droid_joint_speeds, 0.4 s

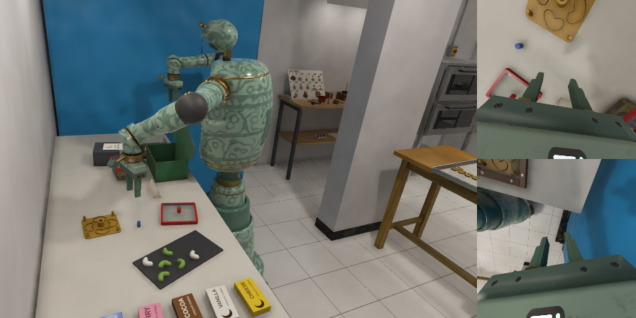R joints 112 69 -108 115 -118 101 -48, 422 -339 220, 1 0 -100, 88 -48 0, 31. L joints 49 101 -75 123 97 -69 -81, 276 471 90, 0 1 -100, 80 -60 -1, 49. Torso joints 346. Base. Camera -213 1455 715, 11 -91 -40, -98 -16 10

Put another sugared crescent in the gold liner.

[-0.01, 0.00, 0.00, -0.01, 0.00, -0.01, 0.00, 0.72, 0.05, 0.38, -0.44, -0.38, 0.22, 0.56, -1.06, 0.55, 0.002, 0.000, 0.000, 0.000]
